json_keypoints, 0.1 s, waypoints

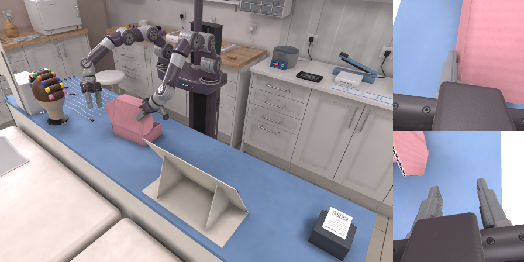R 635 -168 169, 27 45 -85, 93 9 35, 50. L 558 98 159, 30 -61 -73, -95 -11 -29, 7. Base. Camera 1285 1012 860, -66 -50 -57, -61 79 2
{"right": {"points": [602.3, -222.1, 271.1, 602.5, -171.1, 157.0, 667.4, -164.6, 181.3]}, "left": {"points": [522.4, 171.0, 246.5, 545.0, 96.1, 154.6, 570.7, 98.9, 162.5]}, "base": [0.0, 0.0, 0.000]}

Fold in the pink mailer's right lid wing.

{"right": {"points": [600.5, -211.9, 271.2, 600.7, -160.9, 157.2, 665.6, -154.5, 181.3]}, "left": {"points": [521.1, 170.8, 244.8, 547.0, 95.9, 154.2, 566.2, 97.8, 160.4]}, "base": [-0.3, -0.5, 0.000]}
